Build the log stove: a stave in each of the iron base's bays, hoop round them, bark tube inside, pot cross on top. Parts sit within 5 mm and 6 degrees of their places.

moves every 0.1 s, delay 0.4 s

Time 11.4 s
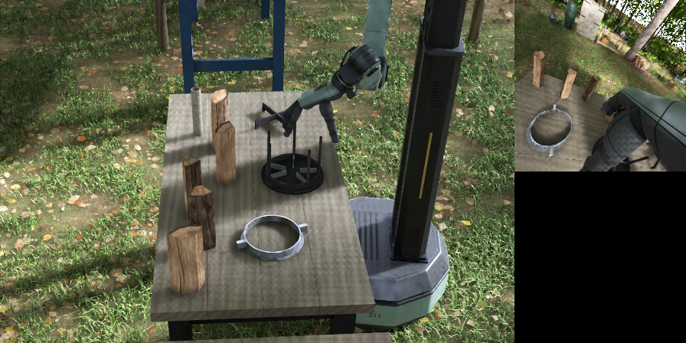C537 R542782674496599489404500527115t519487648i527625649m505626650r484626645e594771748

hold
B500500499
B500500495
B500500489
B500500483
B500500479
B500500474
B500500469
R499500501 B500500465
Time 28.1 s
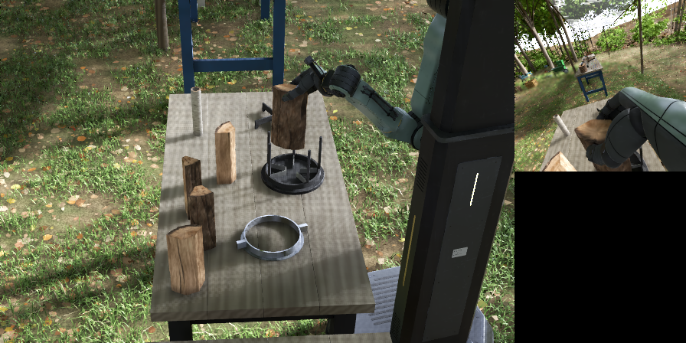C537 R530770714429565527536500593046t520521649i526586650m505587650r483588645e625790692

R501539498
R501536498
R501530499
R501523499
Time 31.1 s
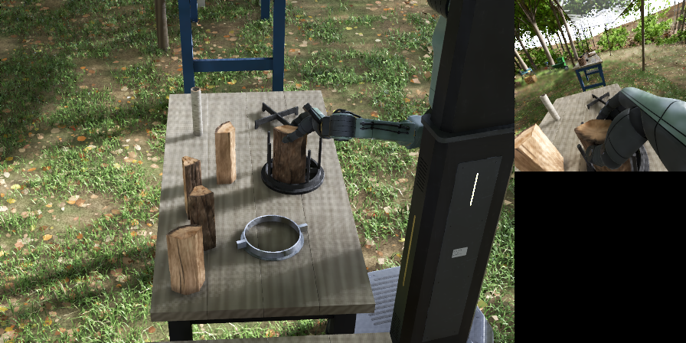C537 R530807715430566526534499594050t520519649i527587650m505588650r484589646e641790699

Rt500491500i500510500m500510500r500510500
Rt500492500i500510500m500510500r500510500
Rt500496500
hold
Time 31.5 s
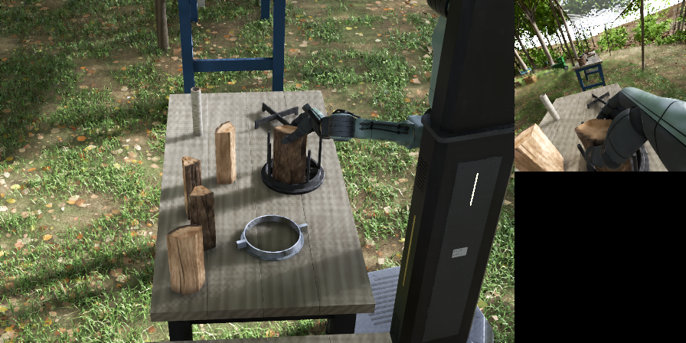C537 R530807715430566526535499594055t520517649i527591650m505592650r483593646e641790699

hold
hold
hold
hold
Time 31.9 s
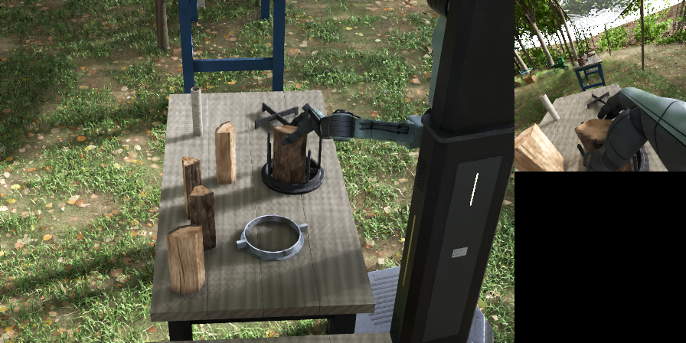C537 R530807715430566526535499594072t520510649i527601650m505602650r483602646e641790699

R501497499
R504488498
R507479498
R509472497
R508468496500498500500
R501466494500493500500
R492469492500487500500
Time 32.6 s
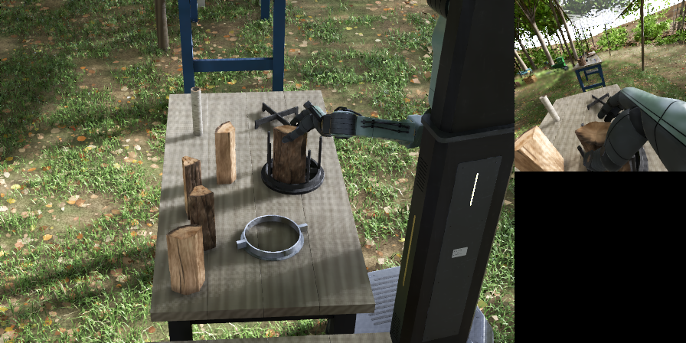C537 R532802714430566526535499594072t520510649i527601650m505602650r483602646e642790699

R480478491500480501500
R470487491500475501500
R466492491500473501500
R465493491499473501500
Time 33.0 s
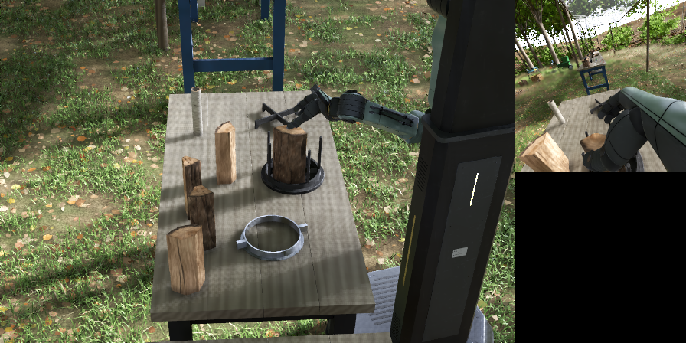C537 R532787711428567518524499597072t520510649i527601650m505602650r483602646e641790699

R465494491499474501500
R466495492500475501500
R467496492500476501500
R467496492499476501500
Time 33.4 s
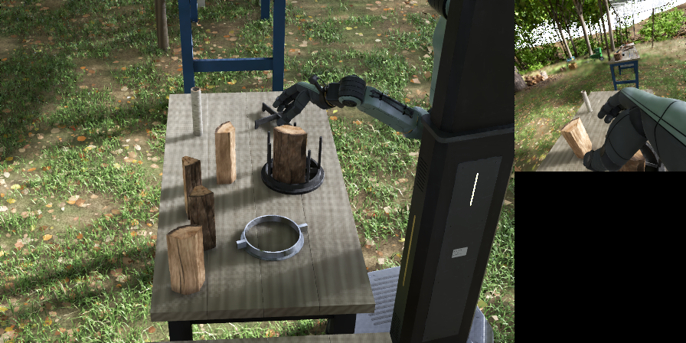C537 R518783706426567488484500599072t520510649i527601650m505602650r483602646e641790697

R467496492499476501500
R466496492499476501500
R464496492499475501500
R462496491499474501500
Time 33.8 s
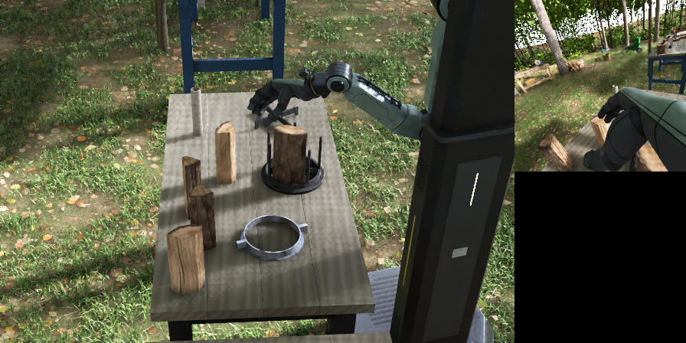C537 R503781701436566461449500586072t520510649i527601650m505602650r483602646e632790696

R461496491499473500500
R461496491499473500500
R463496490499475500500
R466496490500477500500
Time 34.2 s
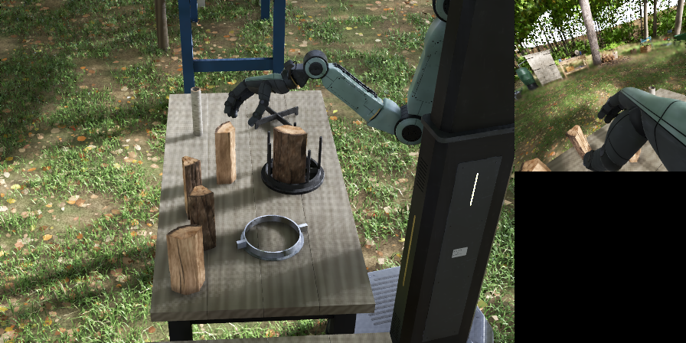C537 R488779695454565439420500560072t520510649i527601650m505602650r483602646e613788700

R468496491500478500500
R471497493499481500500
R474497493499483500500
R477498493500484500500
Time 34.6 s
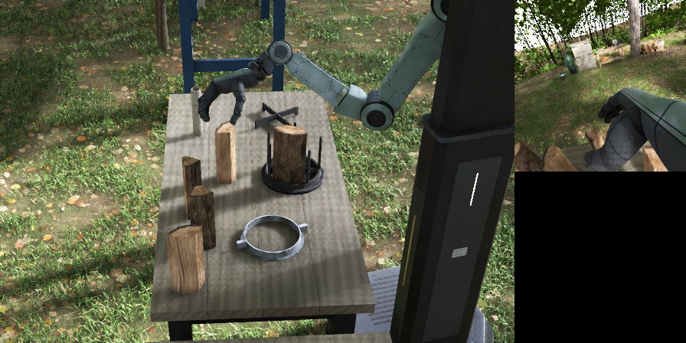C537 R473777690482565426403500524072t520510649i527601650m505602650r483602646e589779708

R479498493500486500500
R480498493500487500500
R482498494500489500500
R486498496500491500500
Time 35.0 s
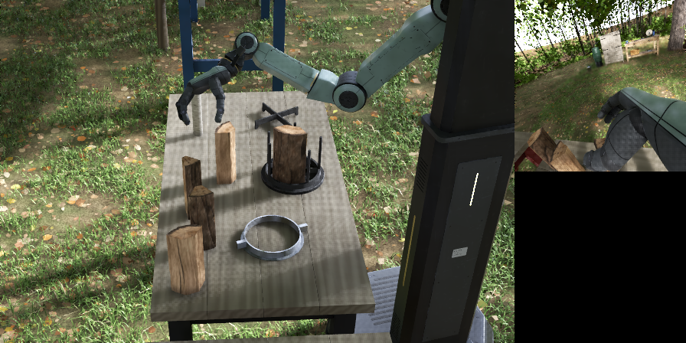C537 R462775687503564424400500496072t520510649i527601650m505602650r483602646e570765714

R491498497500494500500
hold
hold
hold
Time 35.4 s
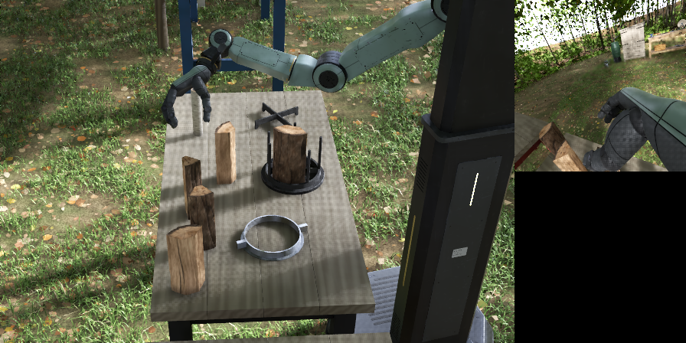C537 R454775684518564425403500477072t520510649i527601650m505602650r483602646e556751716

R500502500
R500509500e500508500
R500517500e500516500
R500522500e500520500
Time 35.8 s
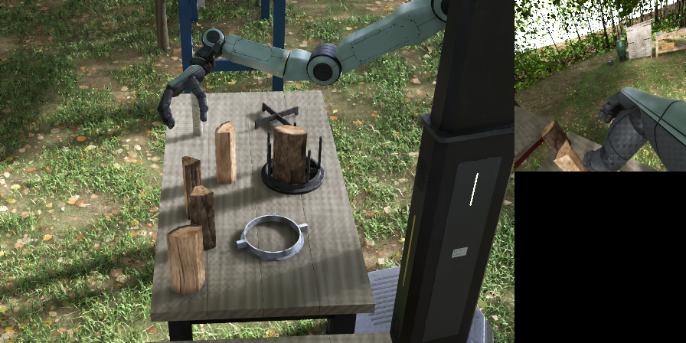C537 R454774684519564426403500475072t520510649i527601650m505602650r483602646e554749716

R500522500e499519500
R500521500e500519500
R500519500e500519500
R500517500e500519500
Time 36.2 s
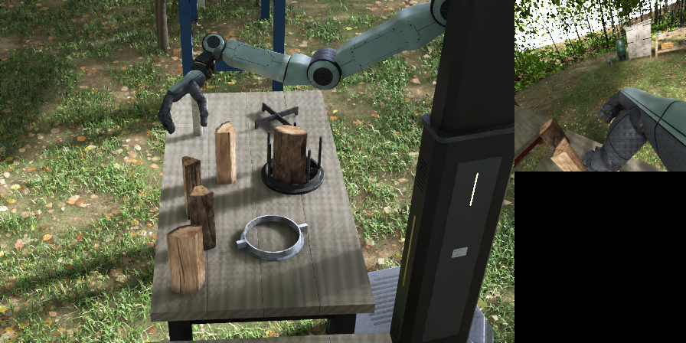C537 R453781684519564426403500476072t520510649i527601650m505602650r483602646e554754716

R500517500e500519500
R501515500e499519500
R501508500e499514500
Re499506500
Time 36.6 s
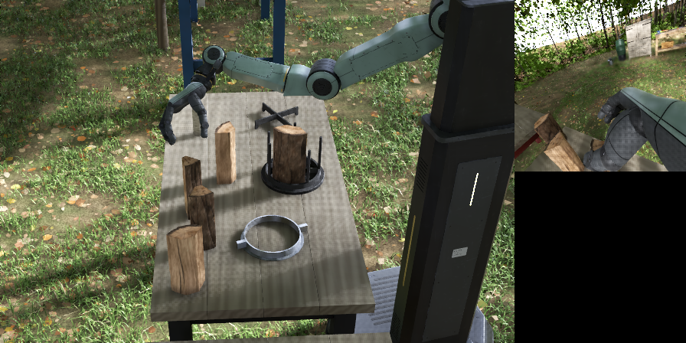C537 R453790684519564425403500476072t520510649i527601650m505602650r483602646e554763716

hold
hold
hold
R501511497
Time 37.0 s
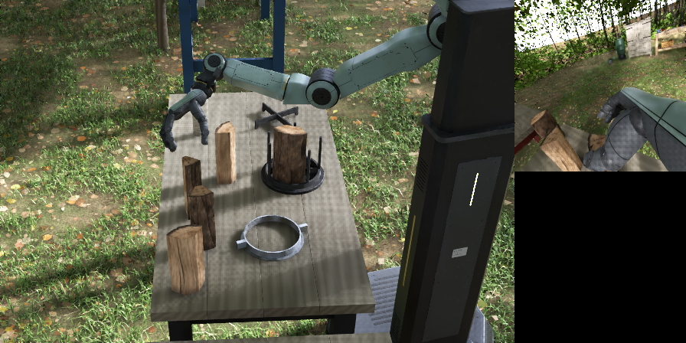C537 R453794684519564426403500476072t520510649i527601650m505602650r483602646e554769716

R502521494
R503525491
R502525491
R502524492
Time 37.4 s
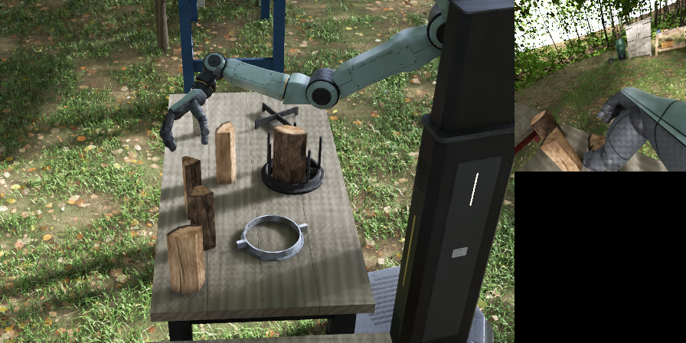C537 R454796684519564426403500476072t520510649i527601650m505602650r483602646e555769716

R502519494
R501511497
hold
R500499500
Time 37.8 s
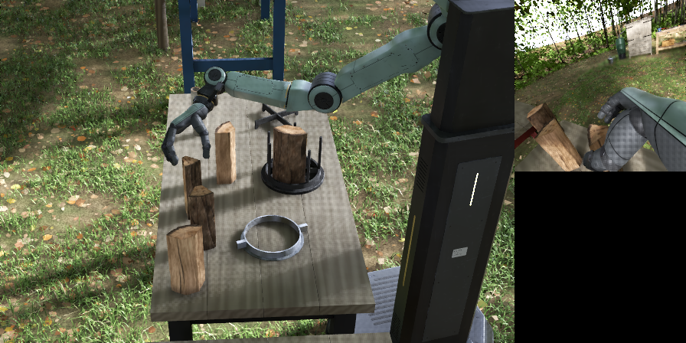C537 R455807680519564426403500475072t520510649i527601650m505602650r483602646e556771714

hold
Rt500503500i501498500m500498500r500499500
Rt500507500i501495500m500495500r500495500
Rt500510500i500491500m500491500r500492500
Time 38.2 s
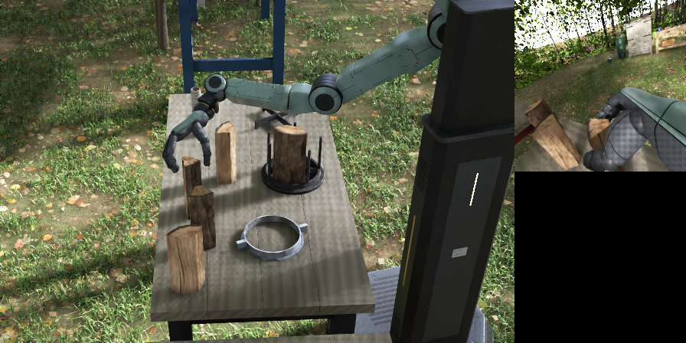C537 R455810679519564425403500476072t520510649i527601650m505602650r483602646e556772713

Rt500511500i500490500m500489500r500489500
Rt500511500i500489500m500489500r500489500
Rt500510500i500489500m500489500r500489500
Rt500497500i499500500m500495500r500494500
Rt500498500i500499500m500500499r500494500
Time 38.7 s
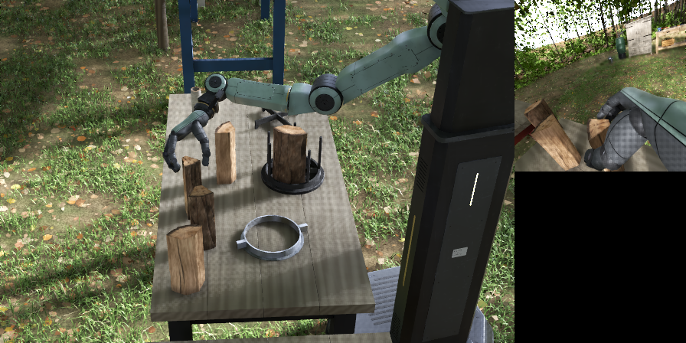C537 R455810679519564426403500476058t520517649i527595650m505595650r483597646e556772713

Rt501509498i500495499m500499499
Rt501524495i500485497m500494498r500498500
Rt502531492i500482496m500491498r500497500
Rt502523494i500483496
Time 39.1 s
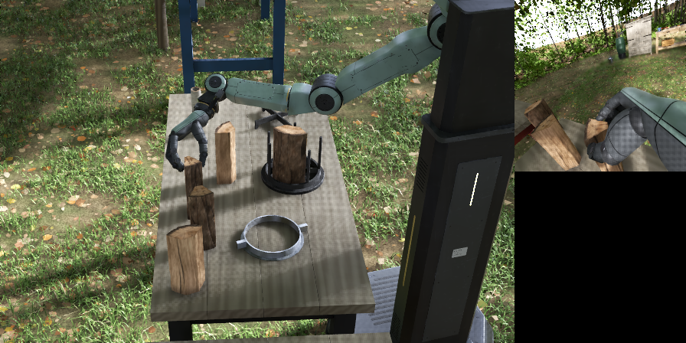C537 R455810679519564426403500476043t520523649i527587650m505584650r484585646e556772713

R501498500t501510498i500489498m500494500r500495500
R502490501t498481506i500512503m500505502r500502500
R504481503500501500500i500514504
R508481505
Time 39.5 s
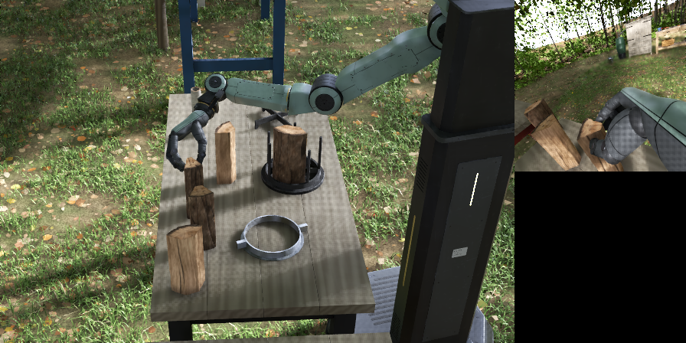C537 R455810679519564426403500476011t521546644i527573647m505578648r484581646e556772713

R507491504500501500500
hold
hold
R500500500500500500500
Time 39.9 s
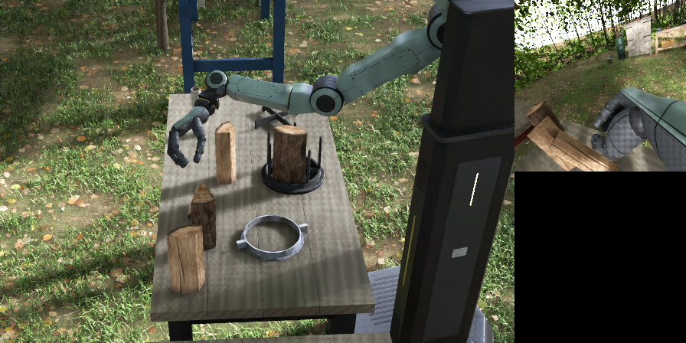C537 R456804680518564425403500477028t519534648i527580650m505581649r483582646e559775714

hold
hold
hold
hold
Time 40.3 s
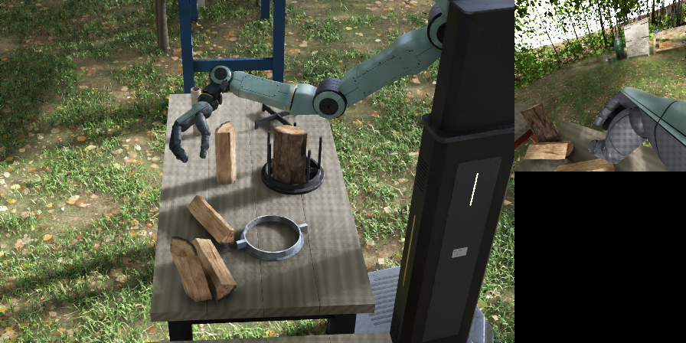C537 R457803681517564425403500477032t519531649i527582650m505582649r483582646e560776714

hold
hold
hold
hold
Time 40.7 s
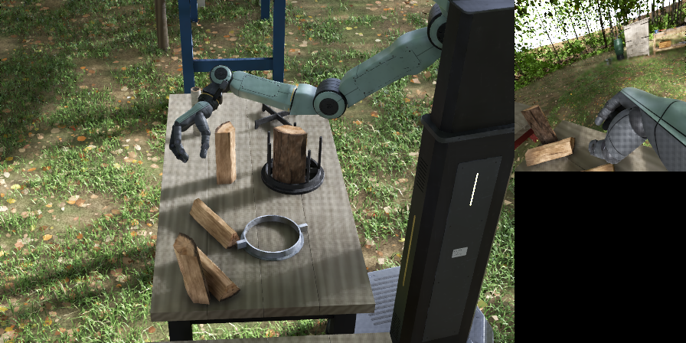C537 R457803681517564425403500477032t519531649i527582650m505582649r483582646e560776714

hold
hold
hold
hold
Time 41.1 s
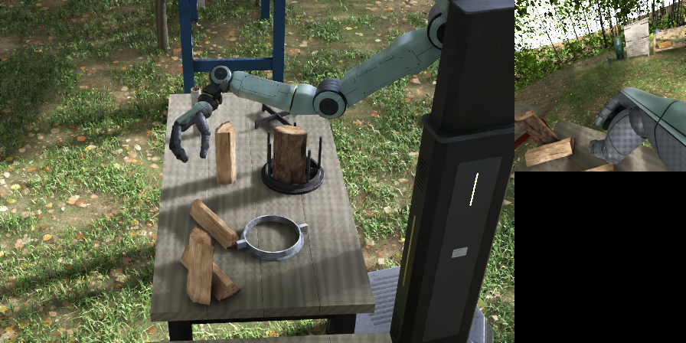C537 R457803681517564425403500477032t519531649i527582650m505582649r483582646e560776714

hold
hold
hold
hold
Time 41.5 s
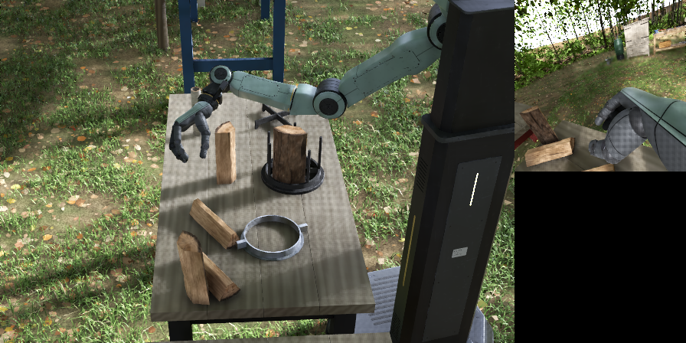C537 R457803681517564425403500477032t519531649i527582650m505582649r483582646e560776714

hold
hold
hold
hold
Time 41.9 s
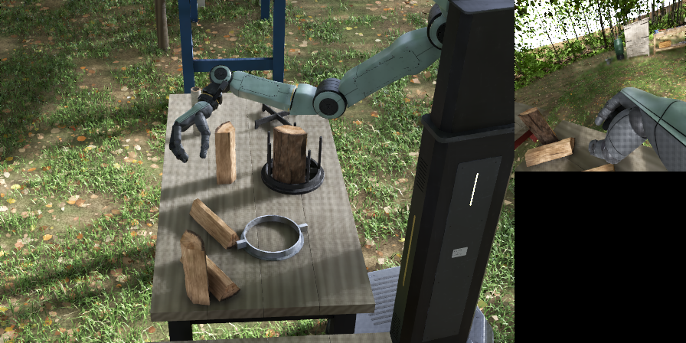C537 R457803681517564425403500477032t519531649i527582650m505582649r483582646e560776714

hold
hold
hold
hold
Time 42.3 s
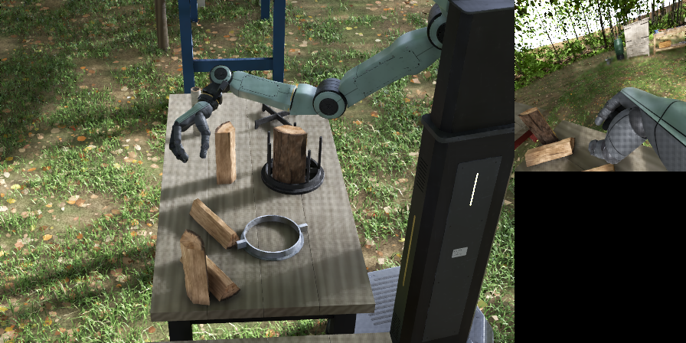C537 R457803681517564425403500477032t519531649i527582650m505582649r483582646e560776714

hold
hold
hold
hold
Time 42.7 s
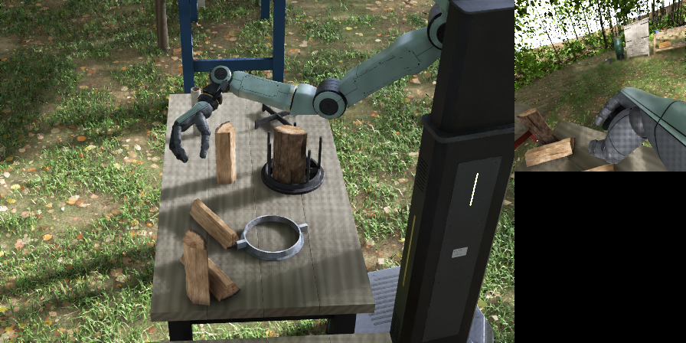C537 R457803681517564425403500477032t519531649i527582650m505582649r483582646e560776714

hold
hold
hold
hold
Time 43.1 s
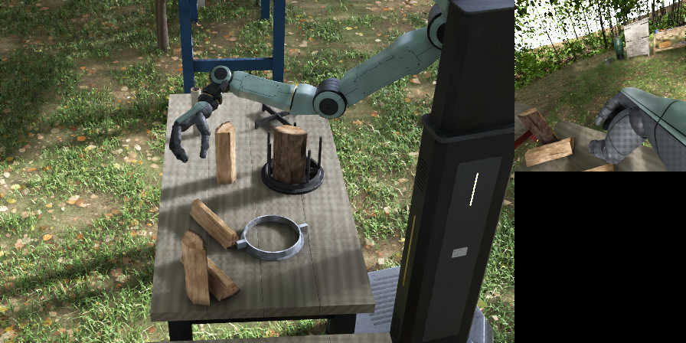C537 R457803681517564425403500477032t519531649i527582650m505582649r483582646e560776714

hold
hold
hold
hold
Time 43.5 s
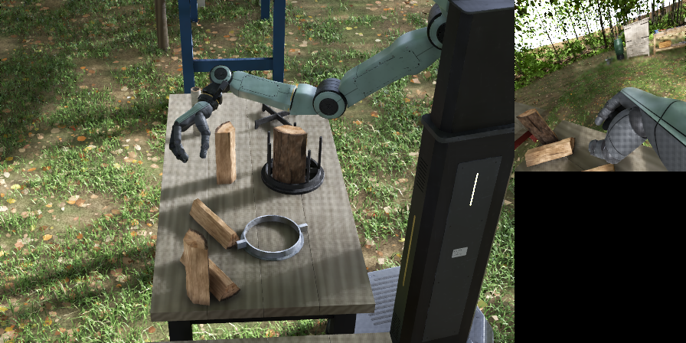C537 R457803681517564425403500477032t519531649i527582650m505582649r483582646e560776714

hold
R501499489501499500500t500497500i500503500m500502500r500503500
R501497476t500494500i500506500m500506500r500506500
R502496464502498501500t500491500i500509500m500509500r500509500
R503495455503497501500t500489500i500510500m500511500r500510500
R503494451503496501500t500488500i500511500m500511500r500511499
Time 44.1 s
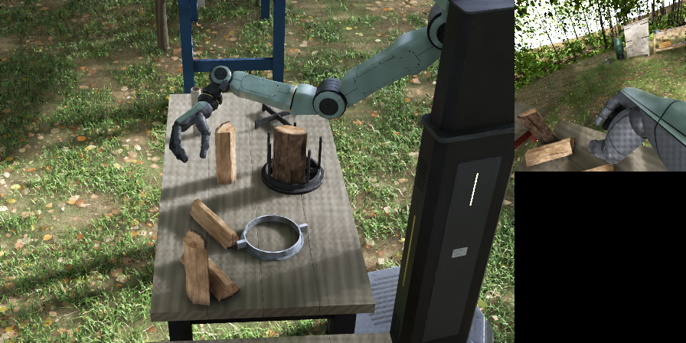C537 R457803680517564426403500477032t519531649i527582650m505582649r483583646e560776713

R503495450503496501500t500488500i500511500m500511500r500511499
R503495450502497501500
R503495450502497501500
R503495450503496501500
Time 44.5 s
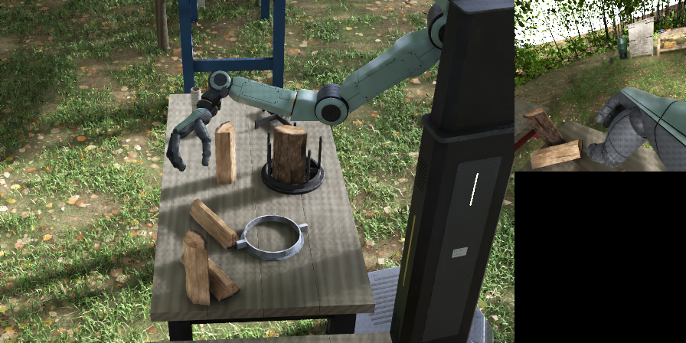C537 R458801663520567429404500473053t519520649i527592650m505593650r483593646e560778704

R503494450503496501500
R503494450502497501500
R503495450502497501500
R503495450503497501500
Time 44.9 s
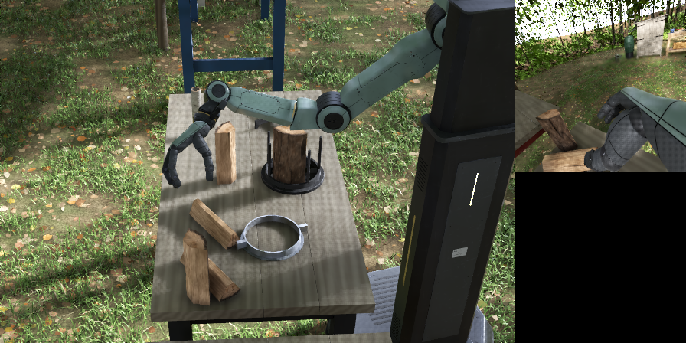C537 R459799641523570433405500468071t519511649i527601650m505602650r483602645e558776693

R503494451503497502500
R503495453502497502500
R502496457502497501500
R502497467
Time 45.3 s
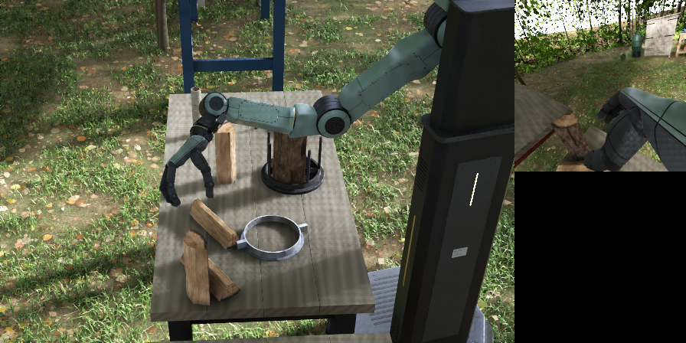C537 R461797618526573437407500463072t519511649i527601650m505602650r483602645e556772682

R502497478501499501500
R501498489
hold
hold
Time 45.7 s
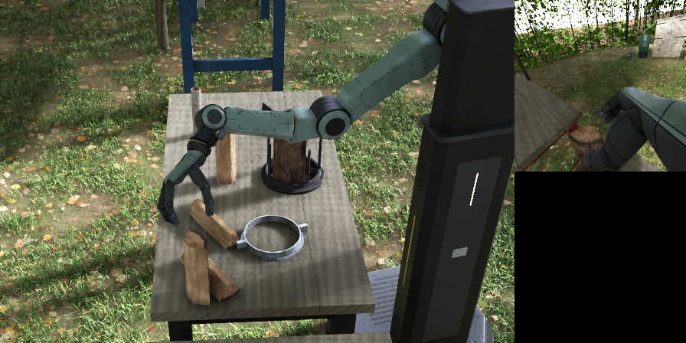C537 R462795598528576441409501458072t519511649i527602650m505602650r483602645e553766672

hold
hold
R502509498
R503519496
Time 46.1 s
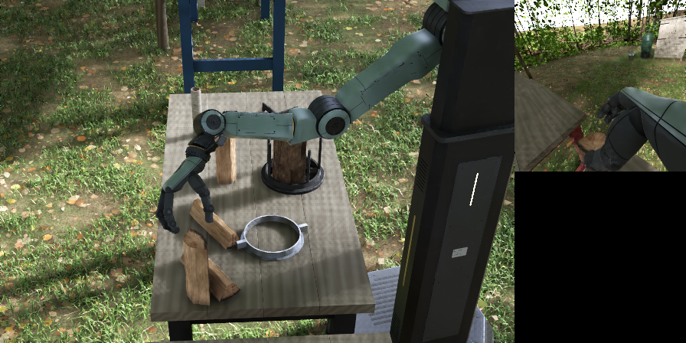C537 R462795594527577442409500458072t519511649i527602650m505602650r483602645e553765670

R503525494
R502524493
R503521494
R503517496
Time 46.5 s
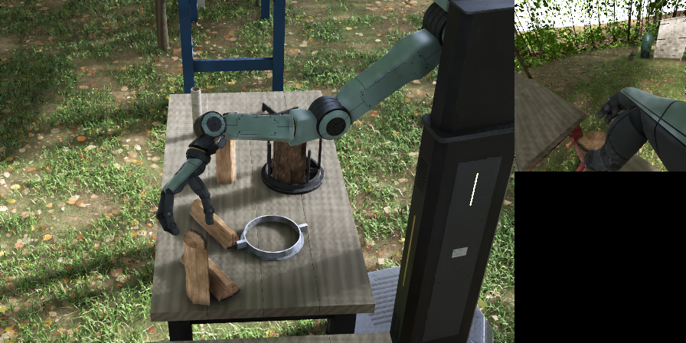C537 R463799593527577442409500458072t519511649i527602650m505602650r483602645e554766670

R501510498
hold
hold
hold
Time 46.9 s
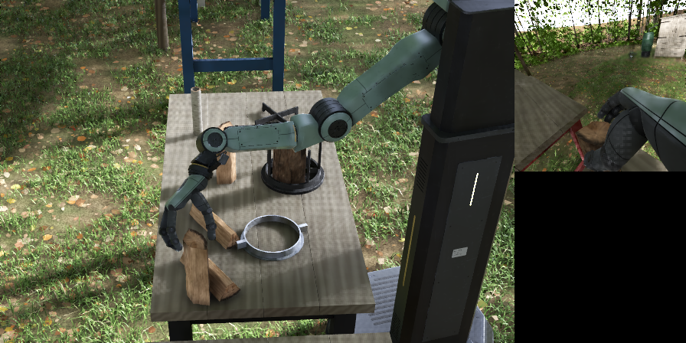C537 R464809591528577442410500457072t519511649i527602650m505602650r483602645e555766669

Rt500503500i500499500m500498500r500498500
Rt500507500i500496500m500495500r500494500
Rt500510500i500492500m500492500r500491500
Rt500511500i500490500m500490500r500489500
Rt500511500i500489500m500489500r500489500
Rt500510500i500489500m500488500r500489500
